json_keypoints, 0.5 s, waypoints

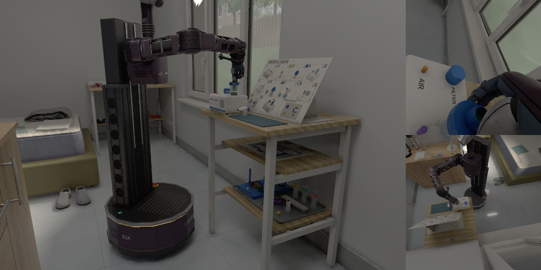R 478 93 928, -3 1 -100, -18 98 1, 48, tips 13 5 104, 20 66 106, 5 64 105, -8 34 56, -18 33 50. Base. Camera 828 -1306 1024, -34 91 -25, 94 35 -1
{"arm": {"points": [481.9, 92.0, 1047.8, 484.4, 59.6, 927.4, 472.0, 126.2, 928.3], "thumb": [12.5, 4.7, 104.4], "index": [20.0, 66.0, 105.6], "middle": [5.4, 64.1, 105.2], "ring": [-8.0, 33.7, 55.5], "little": [-18.3, 33.1, 49.9]}, "base": [0.0, 0.0, 0.000]}

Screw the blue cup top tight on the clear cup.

{"arm": {"points": [481.4, 88.0, 1048.2, 465.8, 71.5, 927.8, 493.9, 112.3, 928.7], "thumb": [13.5, 16.6, 104.4], "index": [19.3, 58.6, 104.8], "middle": [5.0, 58.1, 104.5], "ring": [-8.0, 33.7, 53.6], "little": [-17.3, 33.1, 47.9]}}
